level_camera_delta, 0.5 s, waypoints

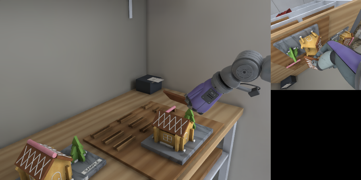R 190 320 689, -16 39 91, -63 66 -40, 0, tips 14 41 122, 16 59 122, 7 33 70, -8 29 64, -17 31 57. Base. Camera 506, -1 37 93, 100 2 0

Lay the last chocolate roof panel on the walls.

R511535493507483494501t502516493i502487496m500500500r500500499l500500501 B500500500
